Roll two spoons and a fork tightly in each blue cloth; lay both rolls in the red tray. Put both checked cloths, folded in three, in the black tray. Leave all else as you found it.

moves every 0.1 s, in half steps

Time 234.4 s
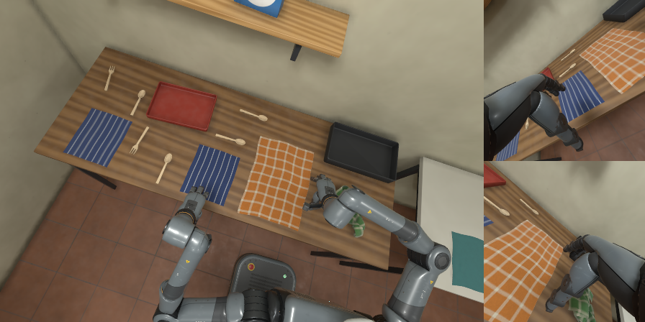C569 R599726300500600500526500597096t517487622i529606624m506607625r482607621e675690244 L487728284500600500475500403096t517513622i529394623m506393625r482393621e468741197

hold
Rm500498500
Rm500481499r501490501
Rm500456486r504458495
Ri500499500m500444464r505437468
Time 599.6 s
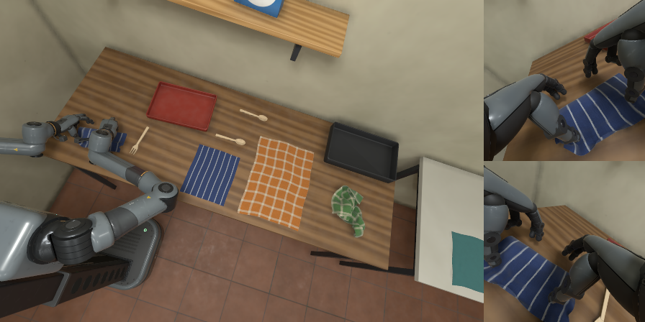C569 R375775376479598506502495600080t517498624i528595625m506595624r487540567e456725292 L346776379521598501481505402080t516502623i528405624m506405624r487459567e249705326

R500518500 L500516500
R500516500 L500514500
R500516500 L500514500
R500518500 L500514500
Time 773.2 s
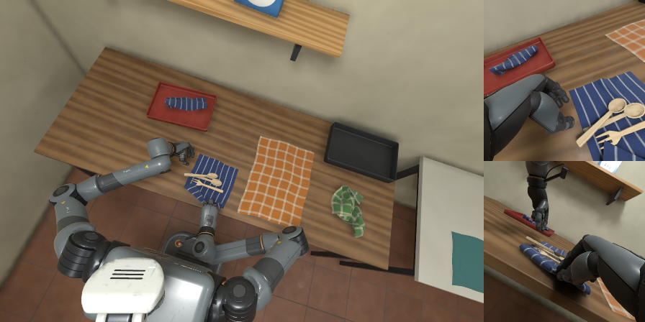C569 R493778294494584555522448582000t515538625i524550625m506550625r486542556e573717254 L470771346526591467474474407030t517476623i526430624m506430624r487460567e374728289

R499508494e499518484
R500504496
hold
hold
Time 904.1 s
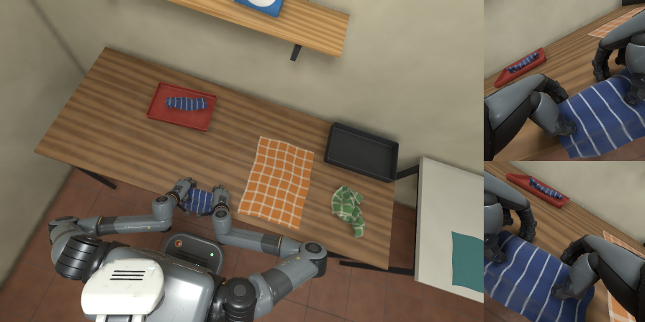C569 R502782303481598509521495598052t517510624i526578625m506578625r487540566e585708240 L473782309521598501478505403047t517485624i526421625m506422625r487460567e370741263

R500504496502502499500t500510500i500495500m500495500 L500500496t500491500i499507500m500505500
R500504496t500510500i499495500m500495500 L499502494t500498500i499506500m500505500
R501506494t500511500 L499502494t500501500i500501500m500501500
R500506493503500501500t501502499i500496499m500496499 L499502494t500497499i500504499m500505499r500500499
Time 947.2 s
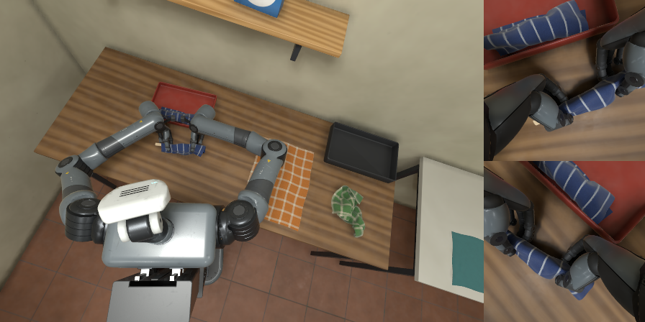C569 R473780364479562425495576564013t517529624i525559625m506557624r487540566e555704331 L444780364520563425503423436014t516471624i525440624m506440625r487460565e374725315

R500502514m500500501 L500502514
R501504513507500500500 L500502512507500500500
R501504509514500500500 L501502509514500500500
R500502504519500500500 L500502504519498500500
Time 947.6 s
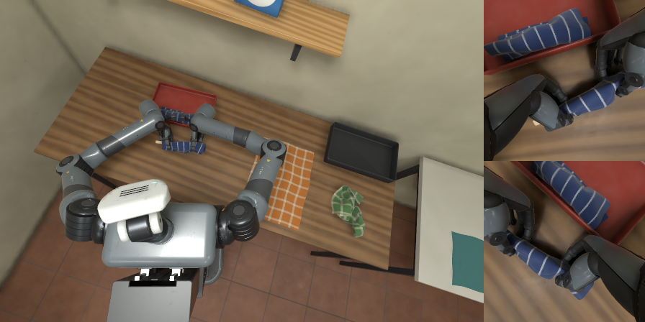C569 R473780367479565427495574567012t517528624i525559625m506556624r487540566e555704331 L444780367520566428503426433014t516471624i525441624m506440625r487460565e375725315

R501500502523500500500 L498502501523498500500
R500500500526500500500m500501500 L498502501526500500500
R499502498526502500500i500497500e524490490 L499502498526500500500
R500500496526502500500 L501500497526500500500
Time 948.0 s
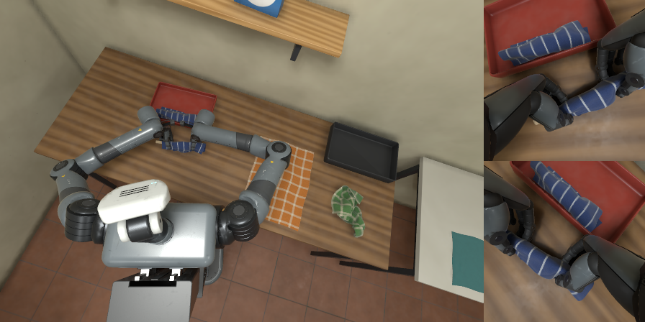C569 R473781368479578441495559580013t517528624i525559625m506556624r487540566e559702329 L444781368520579442503441420014t516471624i525440624m506440625r487460565e370726310

R500500496526500500500 L501500494526500500500
R500500496526500500500t500503499 L499500494526500500500
R501500494526500500500 L499500494525500499500
R500500493526500500500 L500500496525498499500
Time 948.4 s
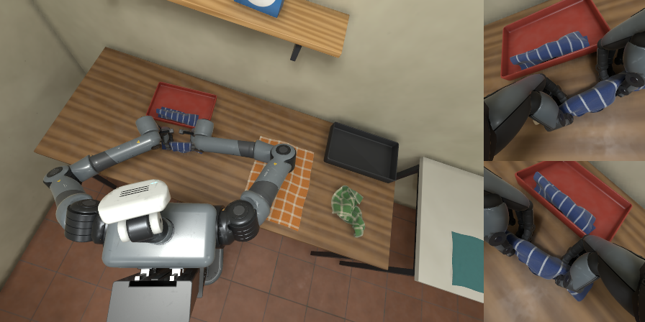C569 R473781367479588458495542590013t516529624i525559626m506557624r487540566e564703326 L444781367520589459503457410014t516471624i525440624m506440625r487460565e365727304

R500502493526500500500 L501500494526498500500
R500502493526500500500 L500500493526500500500
R501500494526500500500 L500502493527500498500
R500502493526500500500 L499502494527500498500e485504469
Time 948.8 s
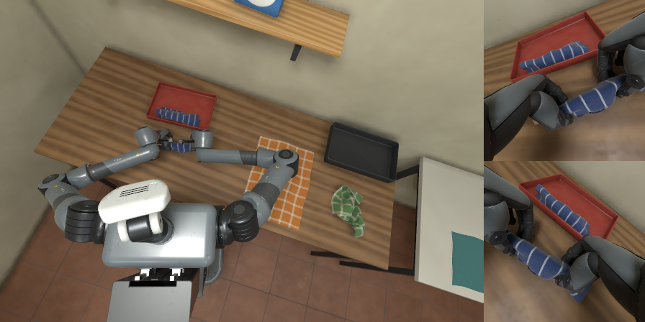C569 R473781367479595476495524597013t516529624i525559626m506557624r487540566e567706322 L444781367521595477503476403014t516471624i525441624m506440625r487460565e362729298

R500502493526500500500 L499502494526500500500
R500502493526500500500 L500502493526500500500
R500502493526500500500e507520484 L500502493526498500500
R500502493523500500500 L499504494523498500500
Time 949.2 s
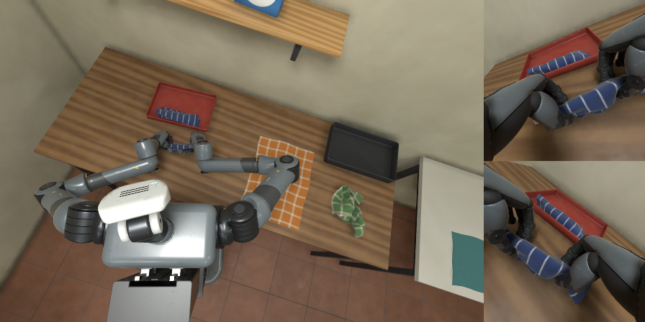C569 R473782366479598494495505600013t517529624i525559626m506557624r487540566e569711318 L444782366520598496503496400014t516471624i525441624m506440625r487460565e360730291

R500500496519500500500 L500504496519500500500
R500502496514500500500 L498502497513500499500
R499502498510500501500 L499502498509500499500
R499502498
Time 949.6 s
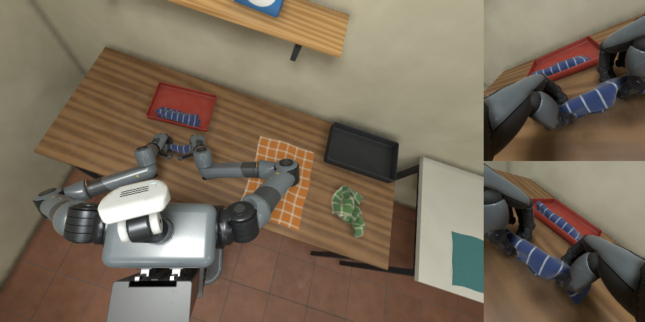C569 R473782365479598505495494600013t517529624i525559626m506557624r487540566e570714316 L444782365521598506503506400014t516471624i525441624m506440625r487460565e359732286

L500502500
hold
R500500500
hold
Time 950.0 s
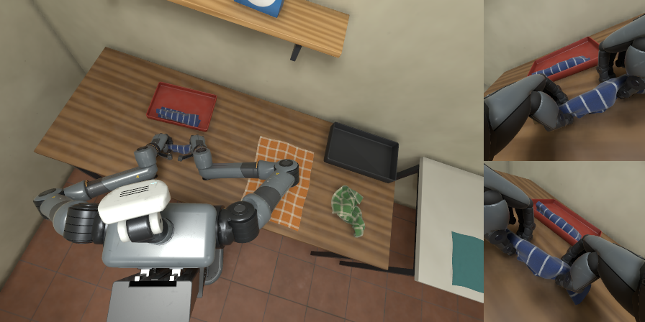C569 R473782365479598506495493600013t517529624i525559626m506557624r487540566e570714316 L444782365521598507503507400014t516471624i525441624m506440625r487460565e359732286

hold
hold
hold
hold
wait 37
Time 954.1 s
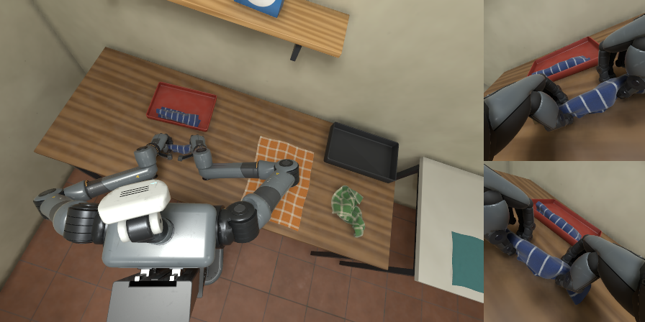C569 R473782365479598506495493600013t517529624i525559626m506557624r487540566e570714316 L444782365521598507503507400014t516471624i525441624m506440625r487460565e359732286

R500490500 L500490500
R501478502 L499478503
R500466507 L498464508
R498460513e503474512 L498456513
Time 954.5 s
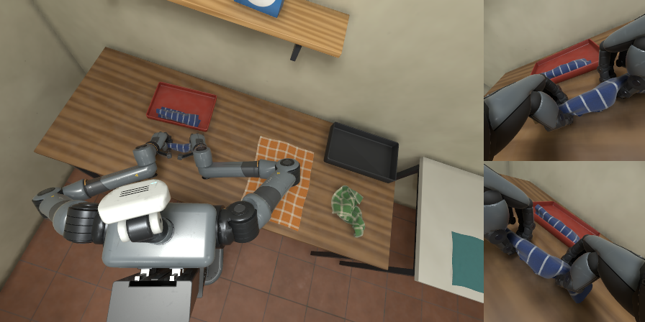C569 R473778366479598506495493600013t517529624i525559626m506557624r487540566e570712316 L444778366521598507503507400014t516471624i525441624m506440625r487460565e359731287

R500458519 L498456520e494480525
R499460524 L498458527500502500500
R498460527 L498460532
R499464529500502500500 L498462534500502500500
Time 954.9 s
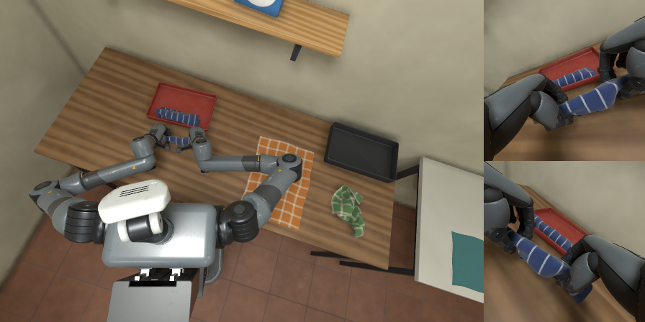C569 R472770370479598506495493600013t517529624i525559626m506557624r487540566e570706319 L443770371521598507502507400014t516471624i525441624m506440625r487460565e358727292

R497466533 L498468539500502500500
R497472537497502499500 L498474542498502501500
R499480543496504500500 L498482546496504500500
R498490546496504500500 L498490550494504499500
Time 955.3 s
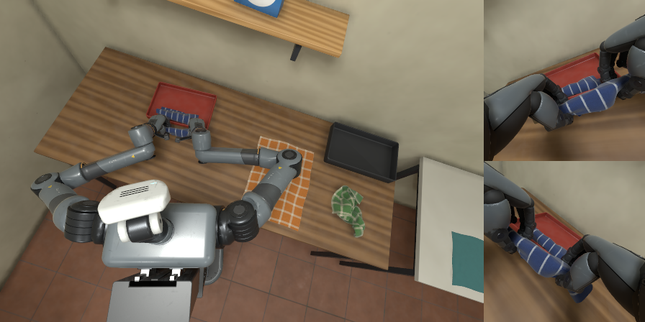C569 R472764377479598505497494600013t517529624i525559626m506557624r487540566e568703322 L443763379521598506501506400014t516471624i525441624m506440625r487460565e360724299

R496494547496504500500e481488519 L499496552494504499500
R499496548496504500500e481486519 L499498552496504500500
R499496548496504500500 L498498550496504500500
R498498546494504501500 L500498549496504500500
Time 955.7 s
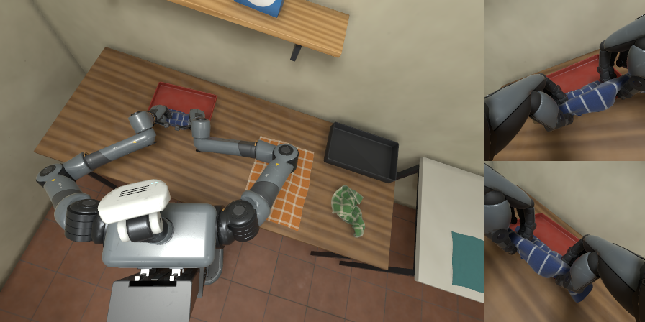C569 R472762389479598502501498600013t517529624i525559626m506557624r487540566e564701326 L443762392521598500497501400014t516471624i525441624m506440625r487460565e363723306

R498498546494504501500 L500496549496504500500e518484536
R497496549496504500500 L498496550494504501500
R497496549496506500500 L498498550494504501500
R499498548494506499500 L498500550496504500500
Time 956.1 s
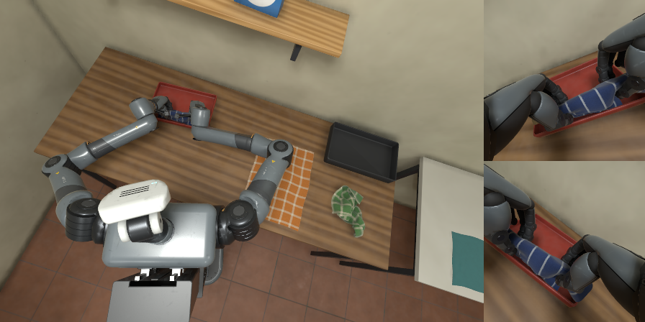C569 R471762399478598498504503600013t516529624i525559626m506557624r487540566e559700330 L442762402520598495494496400014t516471624i525441624m506440625r487460565e368719314

R499500548494504499500 L500500549496504500500
R501504547494504501500e472494515 L501504551494504499500
R501510547489504502500e467490518 L501510551491504501500
R501514547487504501500 L503514550488504503500
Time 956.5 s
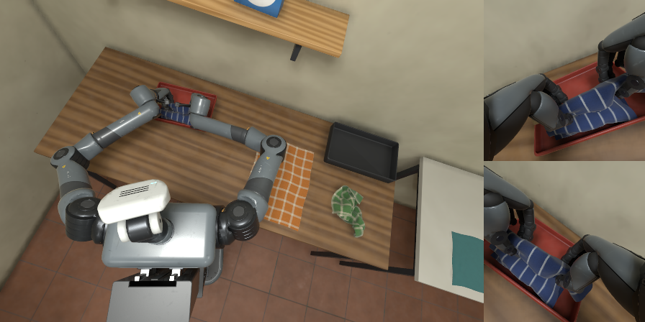C569 R471763408478597494507508599013t516529624i525559626m506557624r487540566e552699333 L442763412520597491491492401014t516471624i525441624m506440625r487460565e375717322

R502518546487504501500 L504518549485504502500
R506520543488502503500 L503520547485502502500
R504518537488502503500 L504520540488502503500
R503514531489502502500 L504516533491502501500
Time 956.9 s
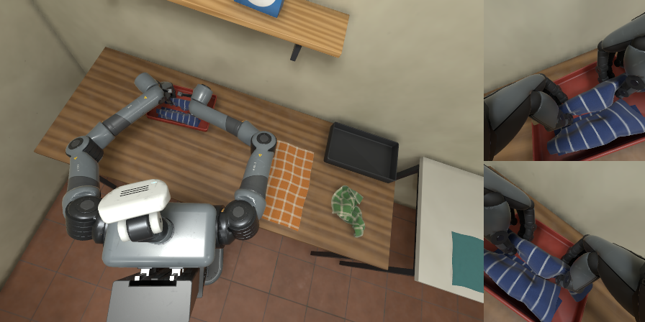C569 R472767418476596484509519598013t516529624i525559626m506557624r487540566e543700337 L443767422518596479489481403014t516471624i525441624m506440625r487460565e387714330

R502510522493502500500 L503510524494502501500
R501508513496502500500 L502506515497500502500
L501502506498500501500
L501500502
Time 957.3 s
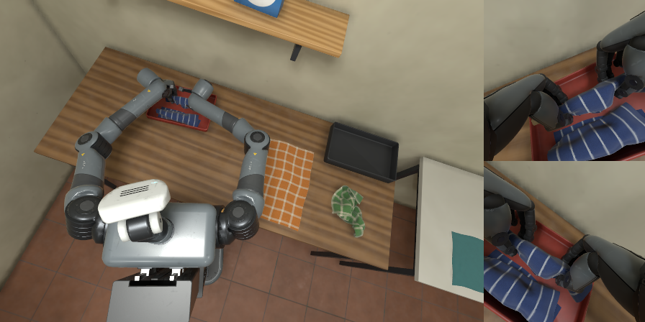C569 R472769422475595479510524597013t516529624i525559626m506557624r487540566e539700338 L444769426517595474488476404014t516471624i525441624m506440625r487460565e393712333

hold
R500500500 L500500500
hold
hold
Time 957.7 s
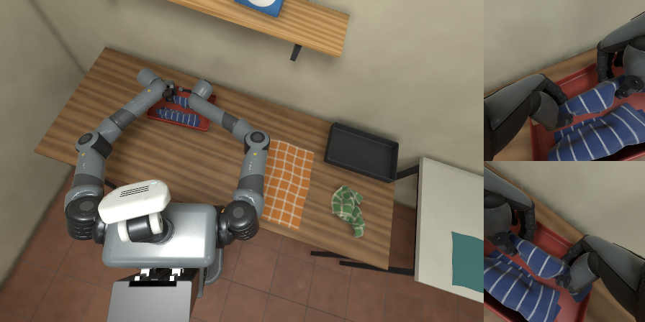C569 R472769422475595479510524597013t516529624i525559626m506557624r487540566e539700338 L444769427517595474488476404014t516471624i525441624m506440625r487460565e393712333

hold
hold
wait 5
R500504500 L500502500
R501508502 L501508502
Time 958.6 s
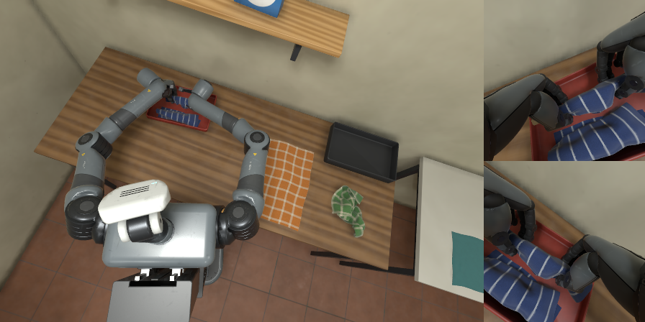C569 R472770422475595479510524597013t516529624i525559626m506557624r487540566e538701338 L444769427517595474488476404014t516471624i525441624m506440625r487460565e393712333

R502512503 L500512504
R502514503500502500500 L501514506
R502516503 L501516506500502500500
R500516504 L501518506
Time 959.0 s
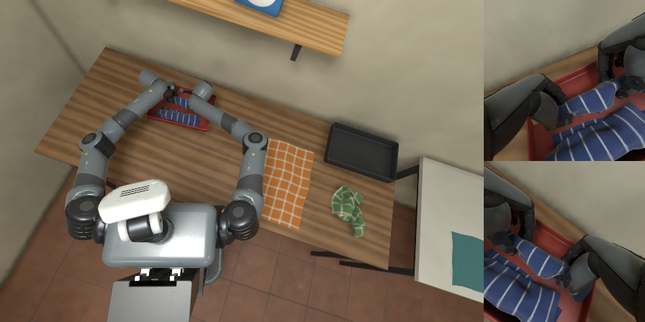C569 R473773423475595479511524596013t516529624i525559626m506557624r487540566e537702338 L444773428517595474487476404014t516471624i525441624m506440625r487460565e396713334

R500516504 L503516505
R500516504500502500500 L501514506
R501514506502502499500 L503514508503502501500
R503512508504502500500 L504512510504502500500
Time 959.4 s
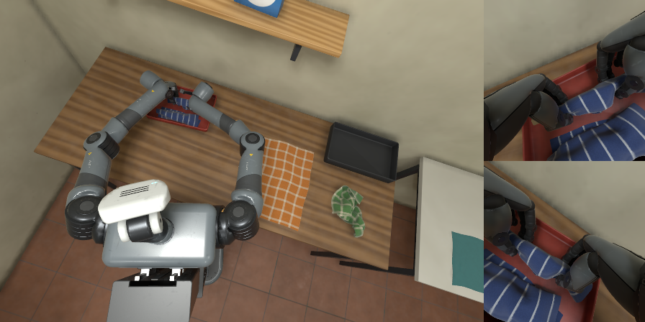C569 R473776424475595480512524596013t516529624i525559626m506557624r487540566e535704337 L444776429516595474486477404014t516471624i525441624m506440625r487460565e399713334

R503512508506502499500 L502512511506502499500
R502512511506502499500 L503510512506502499500
R502512511509502499500 L503510512508502497500
R502510511511500498500 L503510512509500499500
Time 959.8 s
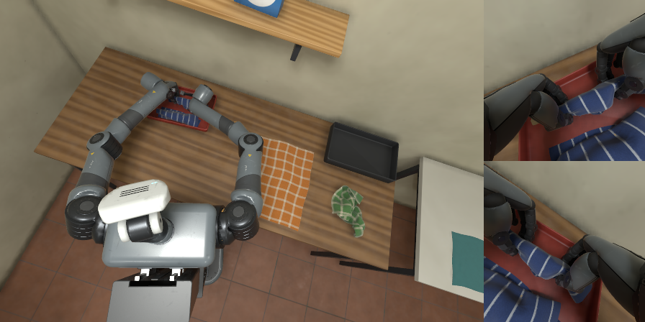C569 R473779426476596485514519597012t516529624i525559626m506557624r487540566e534706337 L445778432517596479484481403014t516471624i525441624m506440625r487460565e402714335

R503508508512500497500 L501510509513500499500
R501506506515500498500 L501506506517500497500
R502504503515502498500e512502497 L499504503514500496500
R501502502513500499500 L501504502512500497500
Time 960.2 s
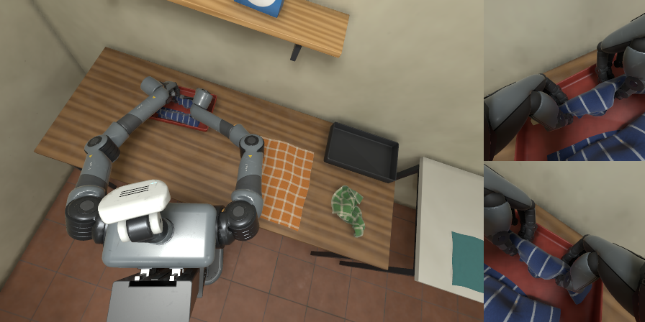C569 R474780428478597496514507599012t516529624i525559626m506557624r487540566e535707336 L445780434519598489484492402014t516471624i525441624m506440625r487460565e399717333

R501502502509500499500 L501504502511498498500
R500504500506500499500 L500502500506500499500
L500502500
hold
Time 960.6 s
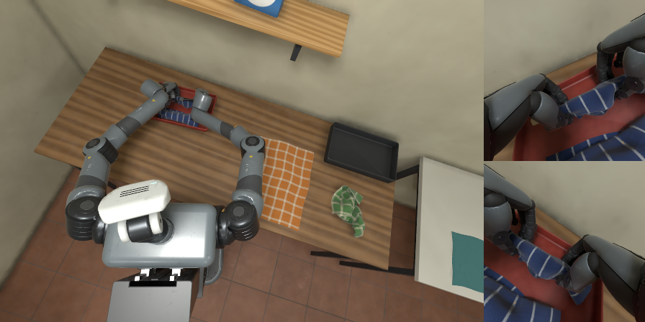C569 R474780429479598500514503599012t516529624i525559626m506557624r487540566e536708336 L446780434520598493484496401014t516471624i525441624m506440625r487460565e397718331

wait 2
Li500499501m500501500
Rt500497500i500505500m500507501 Lt500503500i501494501m500495500r500500501
Rt500489500i501511500m500517501r500500501 Lt500511500i501485501m500486500
Rt500485500i502522500m500522500 Lt501514500i502483500m500482500r500500501
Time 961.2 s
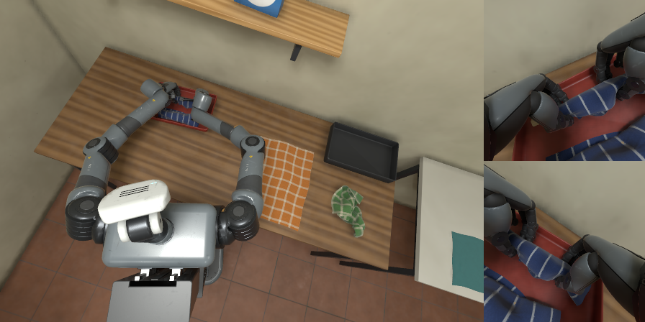C569 R474780429479598500514503599026t516523624i525566626m506567625r487540566e536708336 L446781434520598493484496401028t516476624i525431625m506432625r487460566e397718331

Ri502517499m500519500 Li501486500
Rm500514499 Li501493499m500490499
Rm500509499 Lm500494499
hold
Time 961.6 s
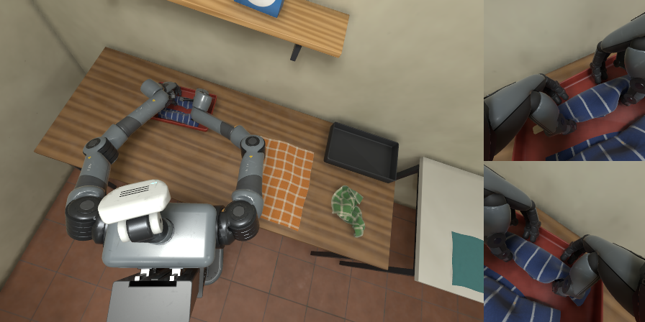C569 R474780429479598500514503599052t516514624i527580625m506584624r487540566e536708336 L446781434520598493484496401048t517485624i526421625m506419624r487460566e397718331

Rm500501500 Lm500501500
Rm500499501
Rm500497501
Rm500497501
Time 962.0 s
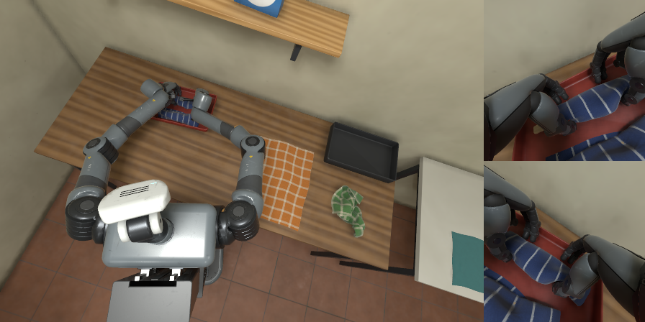C569 R474780429479598500514503599052t516514624i527580624m506584624r487540566e536708336 L446781434520598493484496401048t517485624i526421624m506420624r487460566e397718331

R500500500m500496500 L500498500
Rm500496500
hold
hold
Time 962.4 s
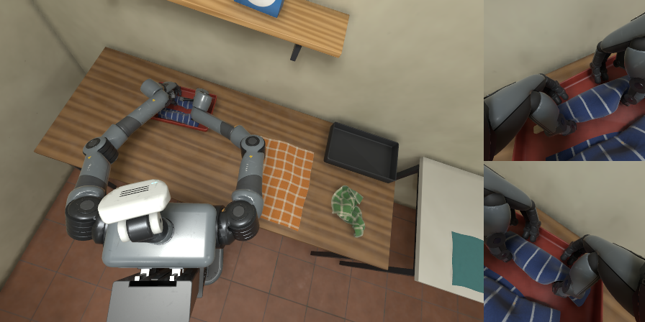C569 R474780429479598500514503599050t516514624i527580624m506580624r487540566e536708336 L446780434520598493484496401048t517485624i526421624m506421624r487460566e397718331

R500498500m500498500 L500498500
hold
Rm500500501
Rm500501500
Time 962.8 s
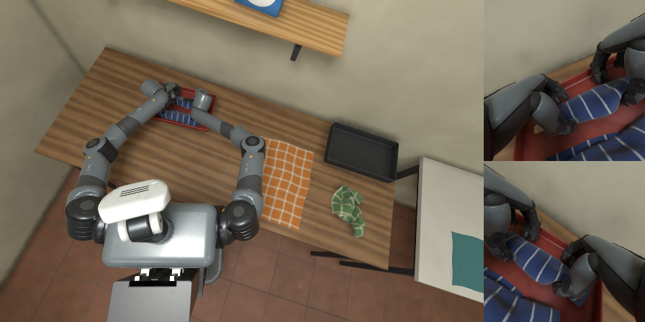C569 R474780429479598500514503599050t516514624i527580624m506579625r487540566e536707336 L446780434520598493484496401048t517485624i526421624m506421624r487460566e397718331

R500498500 L500498500
hold
hold
R501498497
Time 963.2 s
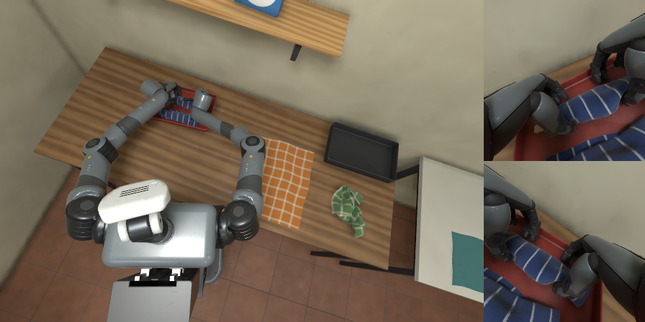C569 R474780429479598500514503599050t516514624i527580624m506580624r487540566e536707336 L446780434520598493484496401048t517485624i526421624m506421624r487460566e397718331

hold
hold
hold
R500496500t501496500i500504500m500504500 L499492498t500504499i500496500m500497500
R499492498 L500486496e485492498
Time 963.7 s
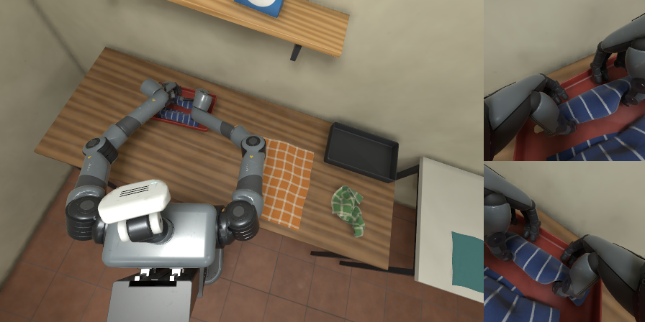C569 R474780428479598500514503599050t516514624i527580624m506580624r487540566e537707336 L446780434520598493484496401048t517485624i526421624m506420624r487460566e396718331

R498486497 L499478494t500504500
R500484496 L497474495
R500482496m500501500 L497470495
R498482497 L496470498
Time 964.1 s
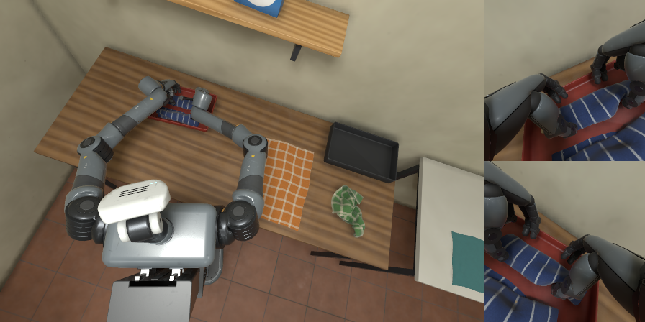C569 R474777428479598500514503599057t517510624i527583624m506583624r487540566e538706336 L445775433520598493484496401056t517490624i527417624m506418624r487460566e393716331

R499482498 L490474499502500499500
R500484500 L487478501505500497500
R502490499 L488486500
hold
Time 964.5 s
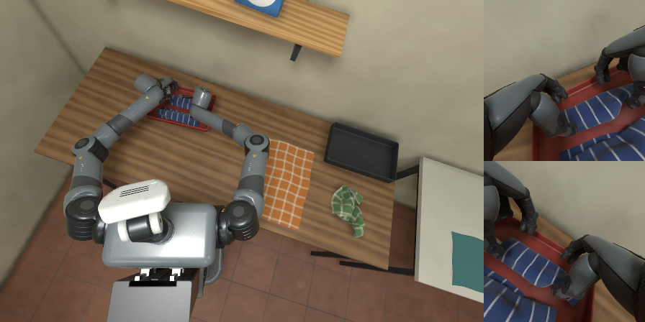C569 R474773428479598500514503599058t517510624i527583624m506584624r487540566e540704336 L443770433521598495484499401056t517490624i527417624m506418624r487460566e389716330

hold
hold
hold
R499492498 L488496500503500498500t500496500i500503500m500502500
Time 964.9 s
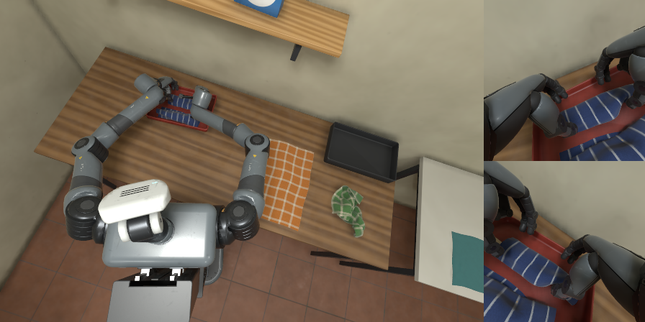C569 R474773428479598500514503599058t517510624i527583624m506584624r487540566e540704336 L443769433521598495484499401056t517490624i527417624m506418624r487460566e389716330

R499486498 L475494501508500495500t500491500i499509500m500508500
R503482498 L468492501510500494500t500487500i499512500m500511500
R507484496503502501500 L469494500510500494500t500498500i500501500m500501500
R514488496506502499500 L469494500510500494500t500495499i500501500m500501500r500499498
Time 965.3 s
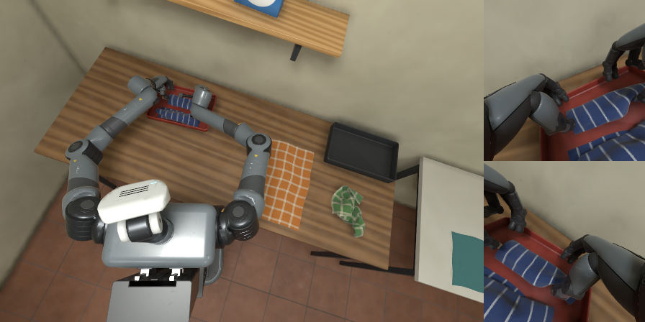C569 R474771427479598500514503599058t517510624i527583624m506584624r487540566e542703336 L438768434525597501484505401038t517480624i526427625m506426624r487460566e384717327

R516494495508504497500 L472494501508502495500t500498500i500503500m500503500r500500501
R516496495508504497500 L471494502508502495500i500505500m500504500r500500501
R515500493506504499500e521496492 L471500502510500494500t500497500i500504500m500504500
R516502495504502500500 L472506504509502492500i500501500m500501500
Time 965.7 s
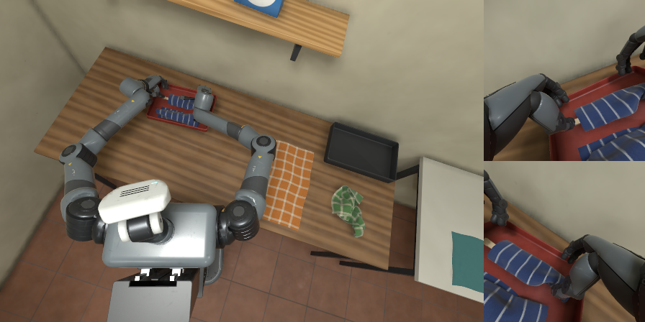C569 R478769426480598507517497598058t517510624i527584624m506584624r487540566e546703335 L431767435529595508483514402033t517478624i526429625m506428624r487460567e379718323

R517502497504502500500 L472510504505504492500t500495499i500502500m500502500r500500497
R517506497 L471512506505504492500t499500500i500501500m500500501r500500499
R516508499 L475514506505504492500t500497500i500502500m500502500r500500499
R513506499 L477514505504502495500t500501500i500499500m500501500r500500502
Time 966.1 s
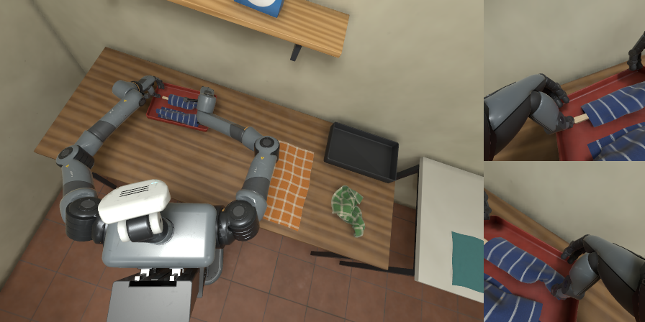C569 R481770426480598509518495598058t517510624i527584624m506584624r487540566e549704334 L425770436535593511481518403029t517475623i526431625m506429625r487460565e377719322

R511506498 L480510503504502495500t500501500i500499500
R508504497 L487508501502502496500i500499500r500500501
R504504500 L491504501
hold
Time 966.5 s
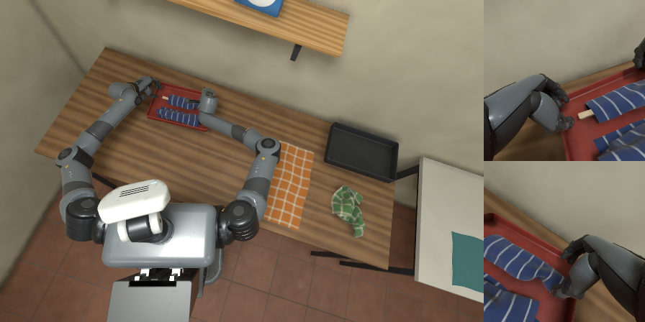C569 R483771425480598509518495598058t517510624i527584624m506584624r487540566e550704333 L422772436537592512481521404030t517476623i526430625m506430624r487460567e377719322

hold
L500500500
hold
Lt500503500i500497500m500497500
R501502497 L501500502503498501500t500508500i501493500m500492500
R500504496 L502502503505494504500e496502498
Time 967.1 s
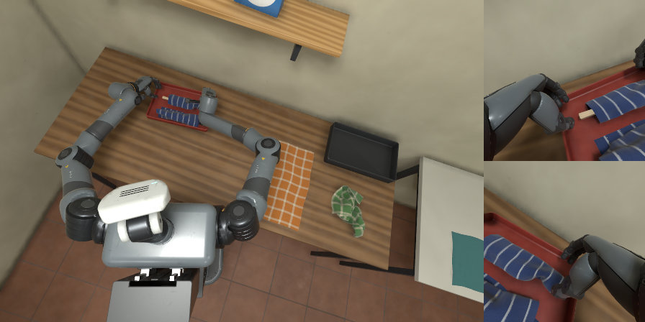C569 R483772425480598509518495598058t517510624i527584624m506584624r487540566e550704333 L422772437537592513481521404035t517479623i526427625m506427624r487460567e377719322

R498506497499500498500 L503502505507488507500
R498508497 L504498510509484511500
R497508495499500498500 L505500508509484511500
R496510493499500498500 L506500510511484510500
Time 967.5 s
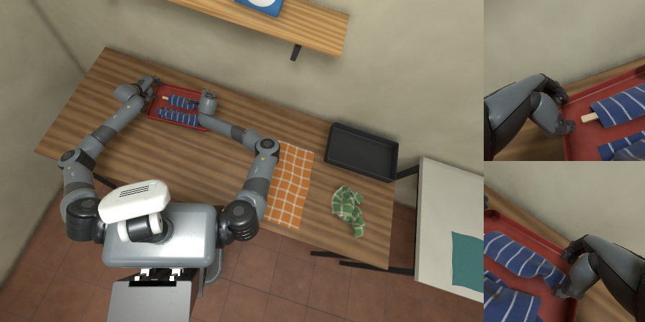C569 R483773424482598508518495598058t517510624i527584624m506584624r487540566e549705333 L423772438529593522489526404045t517484623i526423625m506422624r487460567e378722320

R495508496499500498500 L506500510512482511500
R497510495499500498500 L505502508510482513500
R497510495499500498500 L504500510510484513500
R498510497499500498500 L504502510510484513500
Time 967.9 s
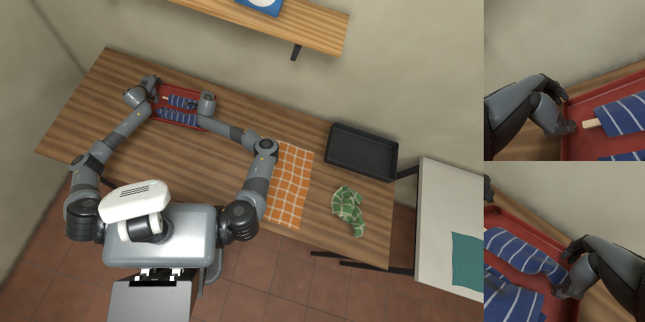C569 R482776423483598507518496598058t517510624i527584624m506584624r487540566e548706333 L423772441517593532499532405045t517484623i526423625m506422624r487460567e383729318

R498510497 L505504508509486511500
R498510497 L503510505508488509500
R499510498 L502512503504492507500
R499510498 L501514502
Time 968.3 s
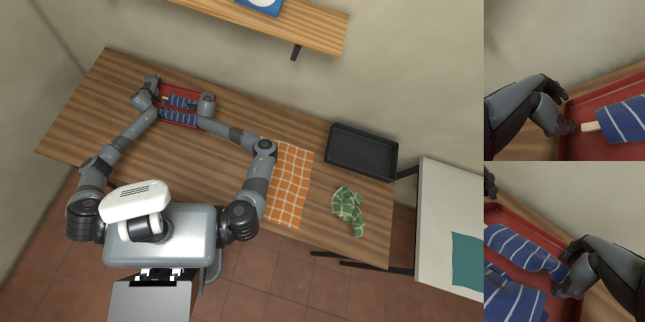C569 R481778423483598507518496598058t517510624i527584624m506584624r487540566e548707333 L424774442508592537504537407045t517484623i526423625m506422624r487460567e389733318

R499512498 L501514502501500502500
R499512498 L500518500501500502500
R500510500e495498503 L500516500499498503500
R502508499 L500512500
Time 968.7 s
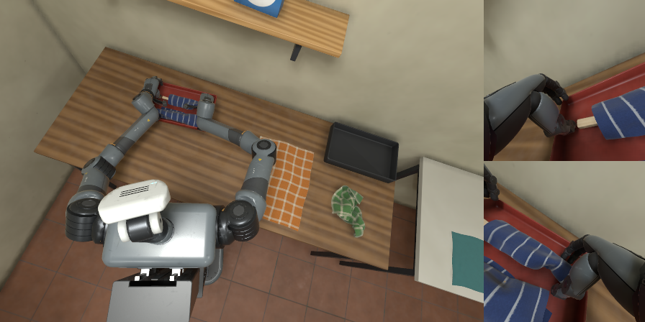C569 R481780423483598507518496598058t517510624i527584624m506584624r487540566e547708333 L424777443507592538504537407045t517484623i526423625m506422624r487460567e391734318

R502504499 L500508500501500502500
L500506500
R500500500
hold
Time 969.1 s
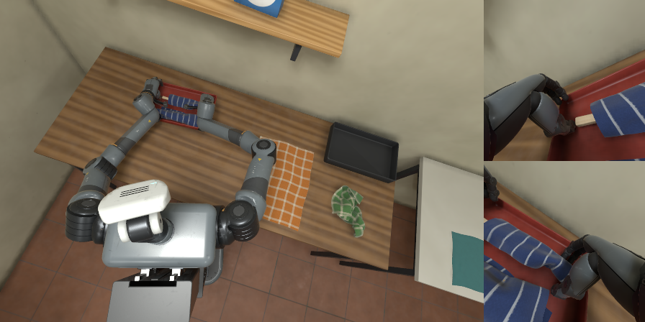C569 R481781423483598507518496598058t517510624i527584624m506584624r487540566e547708333 L424778443506592538504538408045t517484623i526423625m506422624r487460567e392734318

hold
Rt500506500i499494500m500495500
Rt500512500i499488500m500489500
Rt500512500i499488500m500488500
Rt500511500i499489500m500488500
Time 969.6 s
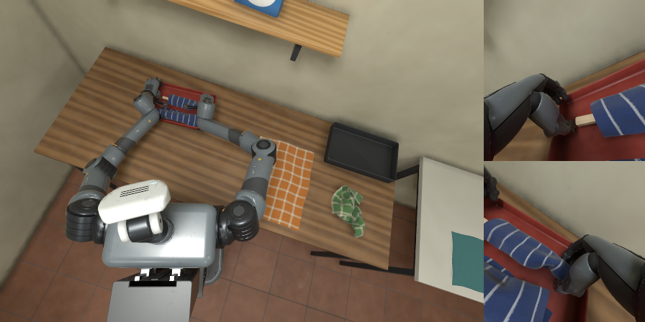C569 R481781423483598507518496598036t517520624i526572625m506573624r487540566e547708333 L424779443506592538504538408045t517484623i526423625m506422624r487460567e392734318

Rt500508500i500495500m500495500
Rt500502500i500496500m500495500
Rt500503500
Rt500502499i500497499r500500499
